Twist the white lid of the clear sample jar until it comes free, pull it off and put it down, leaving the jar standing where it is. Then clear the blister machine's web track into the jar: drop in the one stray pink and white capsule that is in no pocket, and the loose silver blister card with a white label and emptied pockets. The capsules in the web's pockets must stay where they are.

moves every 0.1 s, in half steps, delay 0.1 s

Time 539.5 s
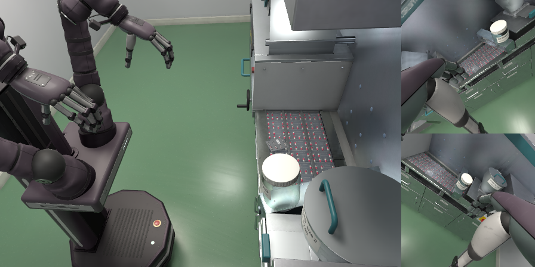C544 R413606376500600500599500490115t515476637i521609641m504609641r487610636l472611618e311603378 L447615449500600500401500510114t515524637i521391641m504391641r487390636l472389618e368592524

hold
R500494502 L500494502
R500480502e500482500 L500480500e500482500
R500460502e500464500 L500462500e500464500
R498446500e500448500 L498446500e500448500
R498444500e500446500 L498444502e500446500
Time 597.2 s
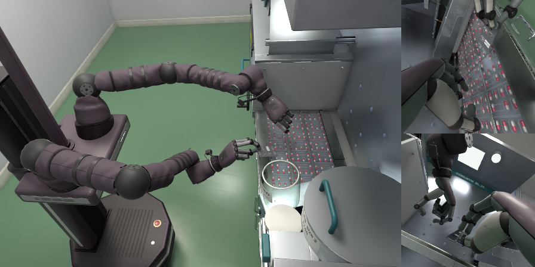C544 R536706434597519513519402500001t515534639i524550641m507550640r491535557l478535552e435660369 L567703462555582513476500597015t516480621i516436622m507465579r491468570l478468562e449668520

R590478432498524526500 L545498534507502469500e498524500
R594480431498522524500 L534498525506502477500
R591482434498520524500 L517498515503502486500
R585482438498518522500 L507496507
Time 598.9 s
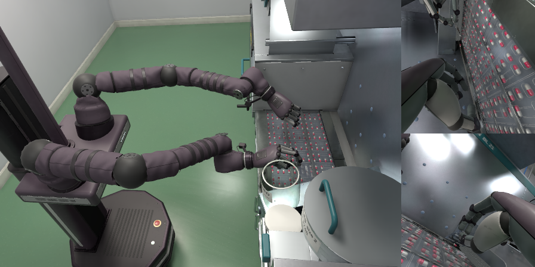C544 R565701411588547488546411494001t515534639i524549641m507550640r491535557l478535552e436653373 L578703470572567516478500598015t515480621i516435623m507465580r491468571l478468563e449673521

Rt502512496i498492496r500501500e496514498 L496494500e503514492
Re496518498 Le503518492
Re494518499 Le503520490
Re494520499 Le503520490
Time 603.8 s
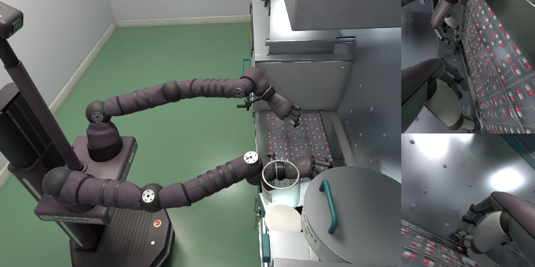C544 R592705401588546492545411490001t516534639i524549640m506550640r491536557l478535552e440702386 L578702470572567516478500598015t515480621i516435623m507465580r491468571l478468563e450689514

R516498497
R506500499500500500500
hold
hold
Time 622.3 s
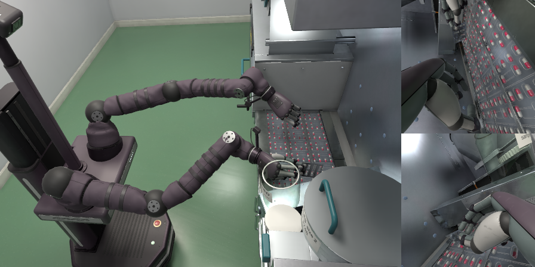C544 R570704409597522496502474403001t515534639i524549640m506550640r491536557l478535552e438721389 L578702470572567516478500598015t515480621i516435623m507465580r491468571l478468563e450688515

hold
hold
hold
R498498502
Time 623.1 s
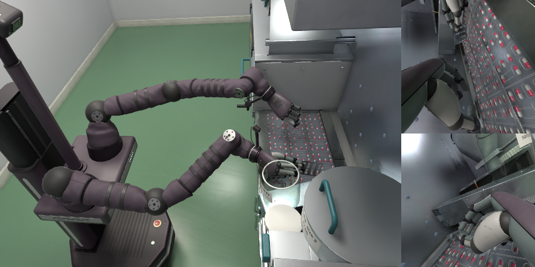C544 R571704411597522496502474403001t515534639i524549640m506550640r491536557l478535552e439720391 L578703470572567516478500598015t515480621i516435623m507465580r491468571l478468563e450688515

R499486492490496505500
R503478486485490509500
R509474487475486514500
R513472489470480519500e500482472
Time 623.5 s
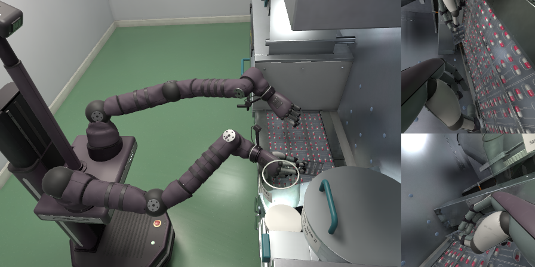C544 R571702410597526498507468405001t515534639i524549640m507550640r491536557l478535552e439719389 L578703470572567516478500598015t515480621i516435623m507465580r491468571l478468563e450688515

R515474493466478521500e500478474
R518476494466478521500
R518476496464478521500
R518482500464478521500
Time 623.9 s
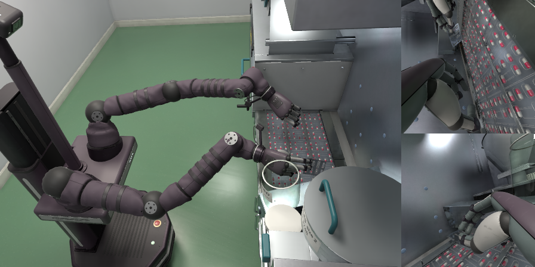C544 R574698409592538503523452415001t515534639i524549640m507550640r491536557l478535552e439715384 L578702470572567516478500598015t515480621i516435623m507465580r491468571l478468563e450689515

R516488501464476521500
R516492503464476521500
R514494503464478523500
R512496505464478523500
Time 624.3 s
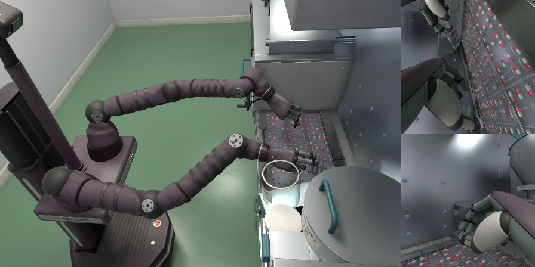C544 R578697409585553505543438435001t515534639i524549640m507550640r491536557l478535552e439706380 L578702470572567516478500598015t515480621i516435623m507465580r491468571l478468563e450689515

R511496507466478523500
R511500509466476521500
R509502509464476521500e501470514
R507506509464478521500
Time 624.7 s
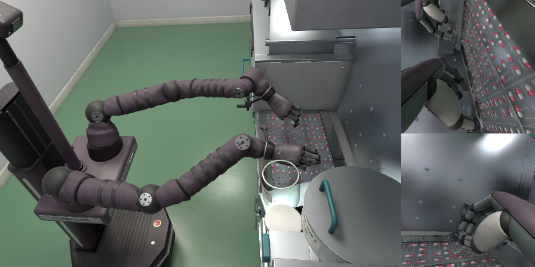C544 R580698411577564504558433453001t515534639i524549640m507550640r491536557l478535552e439701381 L578702470572567516478500598015t515480621i516435623m507465580r491468571l478468563e450689515

R505508512464478521500
R503510512466478521500
R501512510468480521500
R499508508473482516500
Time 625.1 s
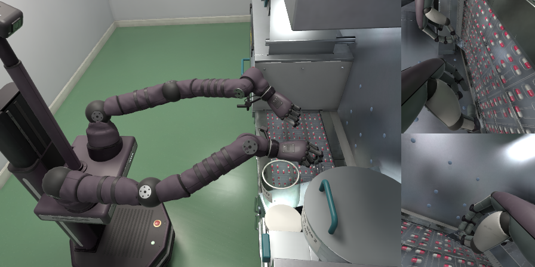C544 R581701413566575498573435479001t515534639i524549640m507550640r491536557l478535552e440694385 L578702470572567516478500598015t515480621i516435623m507465580r491468571l478468563e450689515

R497506508479486512500
R496506504487492507500
hold
hold
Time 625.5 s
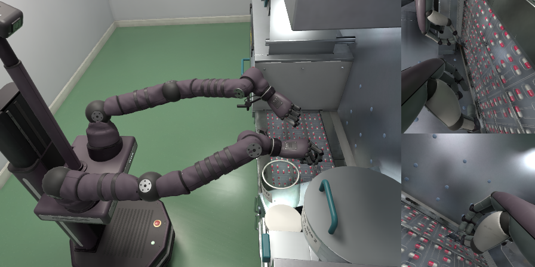C544 R581702413562578494577437490001t515534639i524549640m507550640r491536557l478535552e440692388 L578702470572567516478500598015t515480621i516435623m507465580r491468571l478468563e450689515

hold
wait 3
R496500500
hold
hold
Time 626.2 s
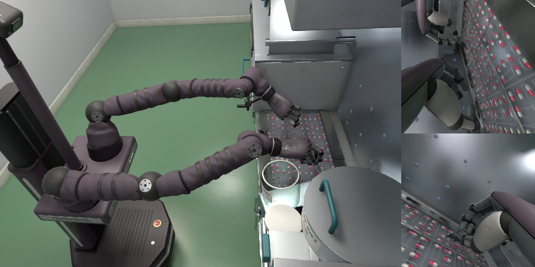C544 R580703414562578494577437490001t515534639i524549640m507550640r491536557l478535552e440692388 L578702470572567516478500598015t515480621i516435623m507465580r491468571l478468563e450689515

hold
R492498501502502502500
R490498499
R486496499502504504500
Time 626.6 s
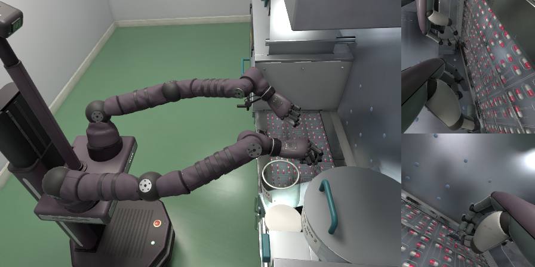C544 R580703414562578494578438489001t515534639i524549640m507550640r491536557l478535552e440692387 L578702470572567516478500598015t515480621i516435623m507465580r491468571l478468563e450689515

R486496497503502506500
R486494497
R486494495501500506500
R486494495501500506500
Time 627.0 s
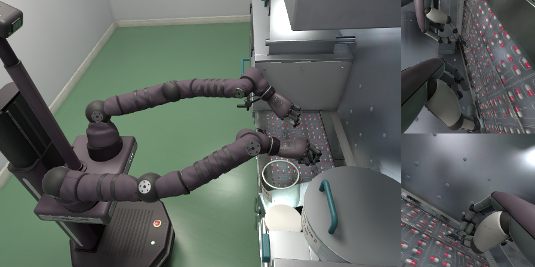C544 R578702413559580494579440487001t515534639i524549640m507550640r491536557l478535552e440692386 L578702470572567516478500598015t515480621i516435623m507465580r491468571l478468563e450689515

R486496495501500506500
R486496497501500506500
R488496497501500506500
R488494499501500506500
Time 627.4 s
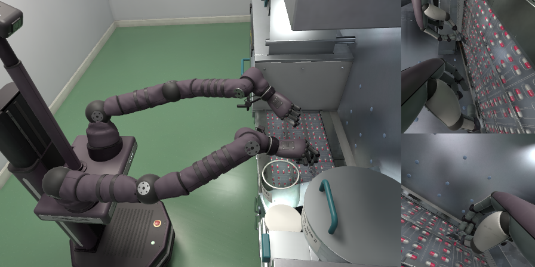C544 R576702413557582495581443487001t515534639i524549640m507550640r491536557l478535552e440692385 L578702470572567516478500598015t515480621i516435623m507465580r491468571l478468563e450689515

R488494499501500508500
R486494501
R486496501501500506500
R486496501501500506500
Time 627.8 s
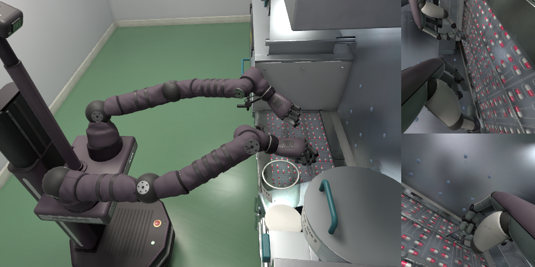C544 R574702413553584495584447487001t515534639i524549640m507550640r491536557l478535552e439691384 L578702470572567516478500598015t515480621i516435623m507465580r491468571l478468563e450689515

R488496501501500506500
R490496501
R492496499500500504500
hold
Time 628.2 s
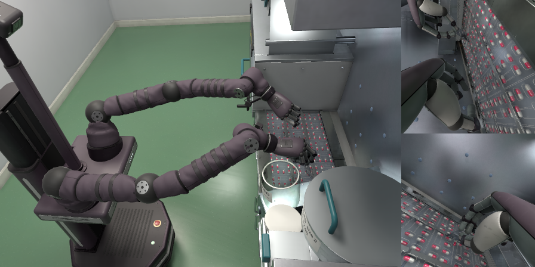C544 R573702413551586495585449487001t515534639i524549640m507550640r491536557l478535552e439690384 L578702470572567516478500598015t515480621i516435623m507465580r491468571l478468563e450689515

hold
R496498500
Rt503513496
hold
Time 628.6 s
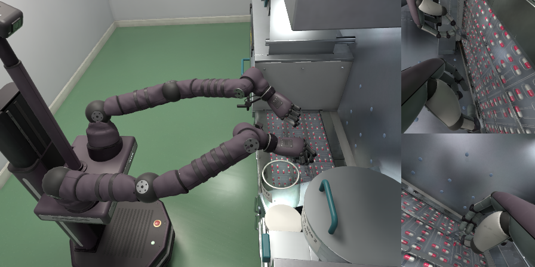C544 R572701413550586495585450487001t515534639i524549640m507550640r491536557l478535552e439690385 L578702470572567516478500598015t515480621i516435623m507465580r491468571l478468563e450689515

hold
hold
R492500499500498496500
R484500499499498492500
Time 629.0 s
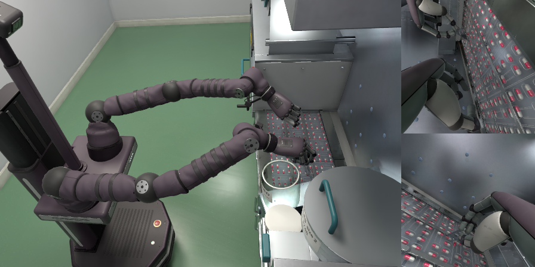C544 R572701413550586495585450487001t516534639i524549640m507550640r491536557l478535552e439690385 L578702470572567516478500598015t515480621i516435623m507465580r491468571l478468563e450689515

R476504496499496488500e489540449
R470504497499494484500
R466508497501492484500
R464508497500492482500
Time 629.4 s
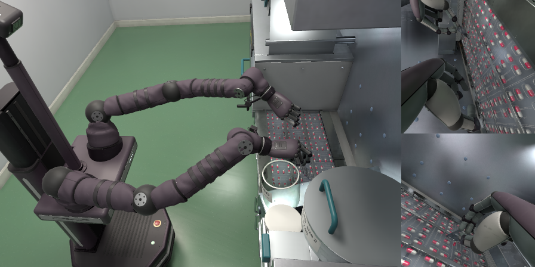C544 R568702413558581496581442490001t516534639i524549640m507550640r491536557l478535552e437697373 L578702470572567516478500598015t515480621i516435623m507465580r491468571l478468563e450688515

R464508497500492482500
R464510497498492482500
R466510497500492482500
R465510495500492482500
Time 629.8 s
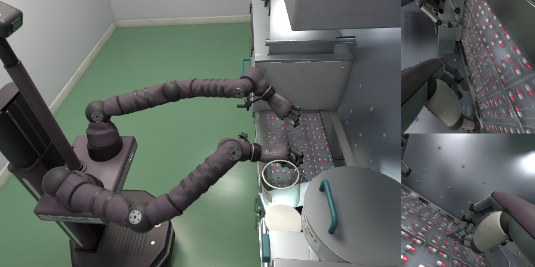C544 R563703412566575498575434494001t516534639i524549640m507550640r491536557l478535552e434702365 L578702470572567516478500598015t515480621i516435623m507465580r491468571l478468563e450688515

R468510497500494482500
R470508499501496484500e482542474
R474506502
R480500500499500494500
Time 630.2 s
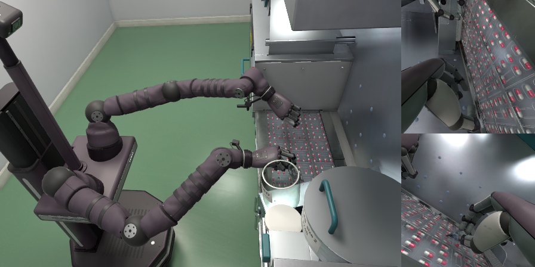C544 R558705412574568501568426496001t516534639i524549640m507550640r491536557l478535552e429711357 L578702470572567516478500598015t515480621i516435623m507465580r491468571l478468563e450688515

hold
hold
R496498500
hold
hold
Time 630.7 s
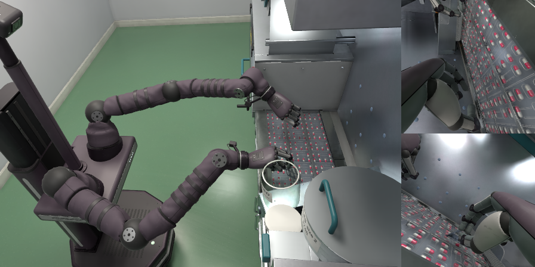C544 R557705412574567501567426496001t516534639i524549640m507550640r491536557l478535552e428711356 L578703470572567516478500598015t515480621i516435623m507465580r491468571l478468563e450688515

R498498504500506502500
R497496506500510504500
R495496510500514504500
R493498511500516502500
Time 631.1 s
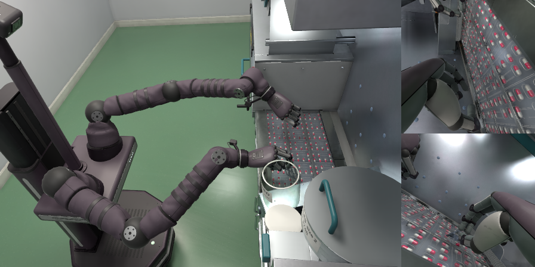C544 R557705412573568497568427493001t516534639i524549640m507550640r491536557l478535552e429711358 L578703470572567516478500598015t515480621i516435623m507465580r491468571l478468563e450688515

R493498511500514500500
R493498509500512500500
R492498503
hold
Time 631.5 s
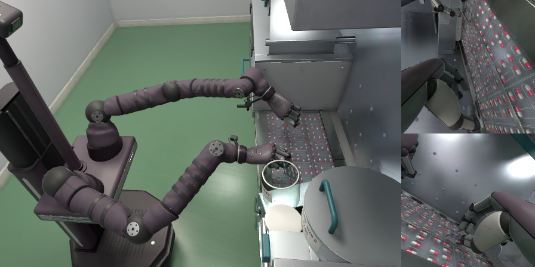C544 R556705414573568492567427488001t516534639i524549640m507550640r491536557l478535552e431710360 L578702470572567516478500598015t515480621i516435623m507465580r491468571l478468563e450688515

R494498501
hold
R496498500
R496498500
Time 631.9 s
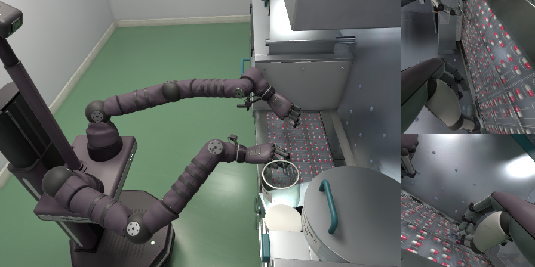C544 R555705414573568492567427487001t516534639i524549640m507550640r491536557l478535552e430710360 L578702470572567516478500598015t515480621i516435623m507465580r491468571l478468563e450688515

Re500506502
hold
hold
hold
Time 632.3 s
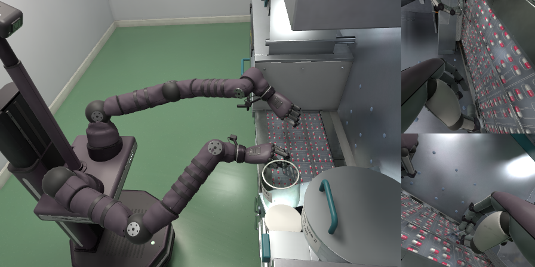C544 R555705414573568492567427487001t516534639i524549640m507550640r491536557l478535552e430711360 L578703470572567516478500598015t515480621i516435623m507465580r491468571l478468563e450689514

hold
hold
hold
hold
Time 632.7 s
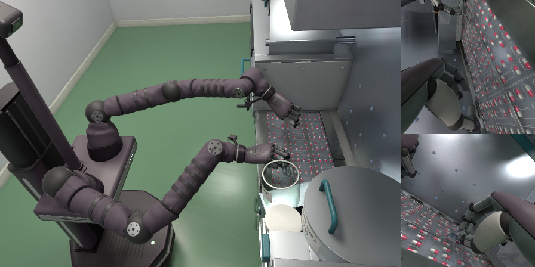C544 R555705414573568492567427488001t516534639i524549640m507550640r491536557l478535552e430711360 L578702470572567516478500598015t515480621i516435623m507465580r491468571l478468563e450689514

hold
hold
hold
hold
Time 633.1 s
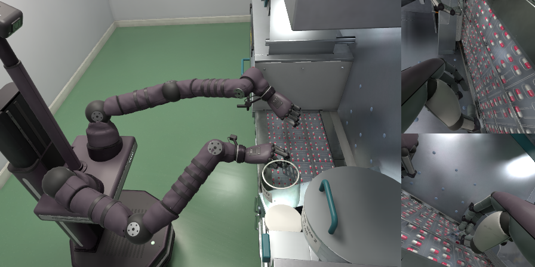C544 R555705414573568492567427488001t516534639i524549640m507550640r491536557l478535552e430711360 L578702470572567516478500598015t515480621i516435623m507465580r491468571l478468563e450689514

hold
hold
hold
hold
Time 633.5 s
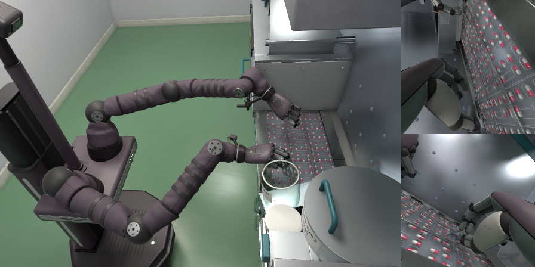C544 R555705414573568492567427488001t516534639i524549640m507550640r491536557l478535552e430711360 L578702470572567516478500598015t515480621i516435623m507465580r491468571l478468563e450689514

hold
hold
hold
hold
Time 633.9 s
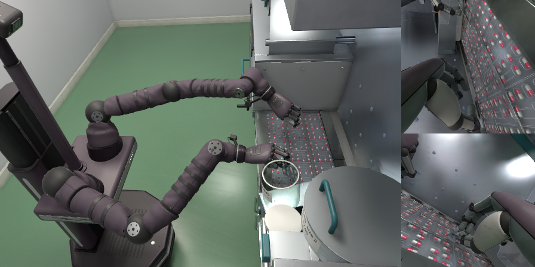C544 R555705414573568492567427488001t516534639i524549640m507550640r491536557l478535552e430711360 L578702470572567516478500598015t515480621i516435623m507465580r491468571l478468563e450689514

hold
hold
hold
hold
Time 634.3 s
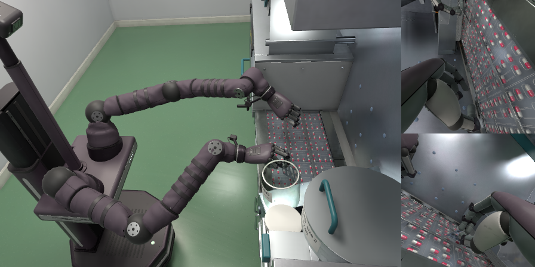C544 R555705414573568492567427488001t516534639i524549640m507550640r491536557l478535552e430711360 L578702470572567516478500598015t515480621i516435623m507465580r491468571l478468563e450689514

hold
hold
hold
hold
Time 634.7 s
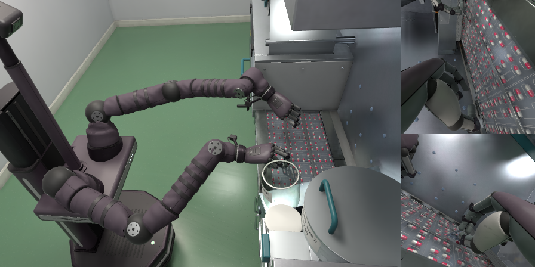C544 R555705414573568492567427488001t516534639i524549640m507550640r491536557l478535552e430711360 L578702470572567516478500598015t515480621i516435623m507465580r491468571l478468563e450689514

R496496500
R494496501
R492494501
hold
R494496501
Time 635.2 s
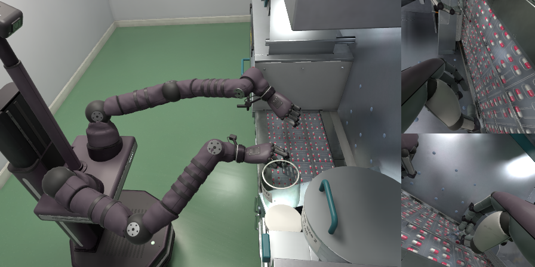C544 R554704414573568492567427488001t516534639i524549640m507550640r491536557l478535552e430711360 L578702470572567516478500598015t515480621i516435623m507465580r491468571l478468563e450689514

R494496501
R492496501
hold
hold
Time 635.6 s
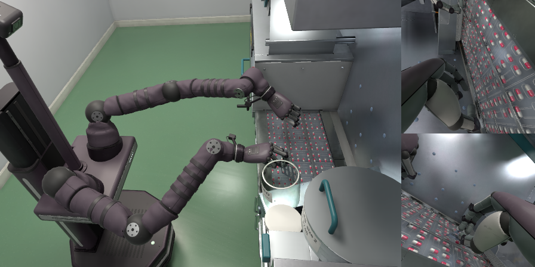C544 R554704414573568492567427488001t516534639i524549640m507550640r491536557l478535552e430711360 L578702470572567516478500598015t515480621i516435623m507465580r491468571l478468563e450689514

hold
hold
hold
hold
